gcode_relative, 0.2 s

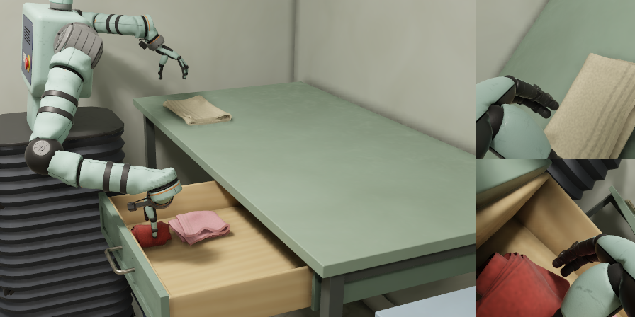R 162 -417 711, 2 15 -99, 11 98 15, 71, tips 13 -3 104, 18 81 105, 3 81 105. L 450 270 943, 0 0 -100, -96 29 0, 70, tips 13 2 104, 17 -81 105, 3 -81 105. Base. Camera -248 -1935 1445, 37 87 -33, 92 -40 0

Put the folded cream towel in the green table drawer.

T1 G91 G1 X-0.3 Y-1.9 Z7.5 A0.0 B0.0 C0.0 S70.8
